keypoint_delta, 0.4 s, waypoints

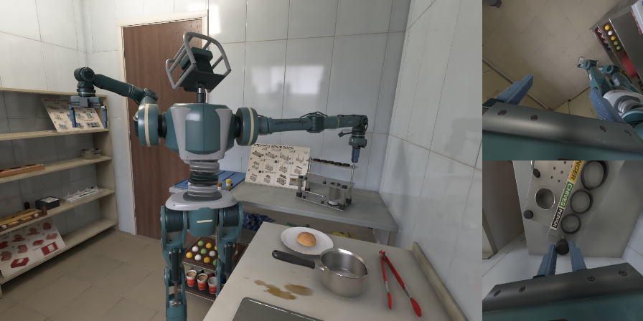R 626 254 1261, 0 100 0, 9 0 100, 24. L -662 94 1053, 0 100 0, 97 0 25, 110. Base. Camera 519, 1 22 98, 100 -3 0

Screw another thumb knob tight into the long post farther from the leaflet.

R500513499502501528498500479 L500501500 B500500500
